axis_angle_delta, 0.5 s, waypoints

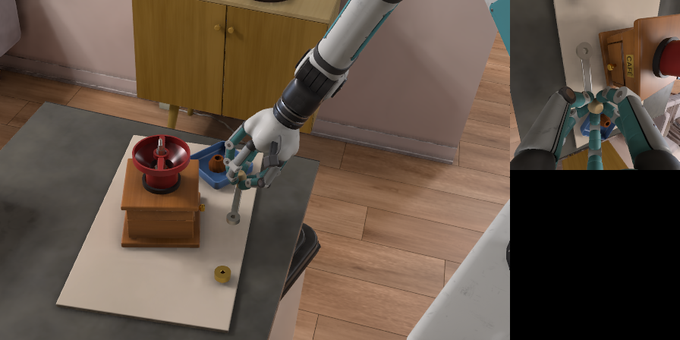R 603 -72 85, 35 32 -88, 88 -44 18, 18, tips 0 -17 146, 16 -6 146, 10 14 146, -10 14 146, -16 -5 146. Camera 68 660 868, 43 -63 -65, -78 -62 7

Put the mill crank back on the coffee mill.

position: 4.1 1.8 10.6; rotation: 0.03 -0.03 1.00 6.1; gripper: 0.4; thumb: 0.0 0.9 -0.5; index: -1.1 0.5 -0.6; middle: -0.8 -1.1 -0.7; ring: 0.7 -1.0 -0.7; little: 1.1 0.4 -0.6
